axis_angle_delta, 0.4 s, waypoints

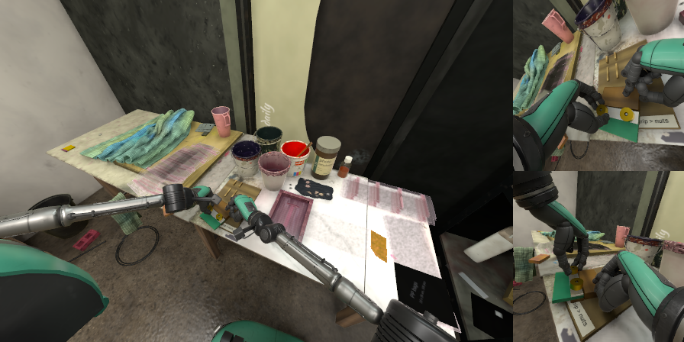R 470 261 33, 8 72 -69, 76 41 51, 0, tips 21 44 80, 17 50 125, 6 44 75, -10 40 66, -22 38 60. L 449 330 45, 0 -1 -100, -97 -23 0, 18, tips 22 -31 124, 24 -67 126, 5 -63 124, -10 -40 58, -22 -40 53. Base. Camera 139 26 595, 69 23 -69, 29 -96 -4

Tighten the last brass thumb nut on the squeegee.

right position: -0.1 -0.2 -0.9; rotation: -0.82 0.57 0.02 0.9; thumb: 0.0 0.0 0.0; index: -0.1 0.2 0.0; middle: 0.0 0.0 0.0; ring: 0.0 0.0 0.0; little: 0.0 0.0 0.0
left position: 0.4 -0.1 0.6; rotation: -0.01 0.01 1.00 44.1; gripper: 3.2; thumb: -0.3 0.8 0.1; index: 0.0 -0.5 0.0; middle: 0.1 -0.7 0.1; ring: 0.0 0.0 0.3; little: 0.0 0.1 0.3
base: 0.0 0.0 0.0
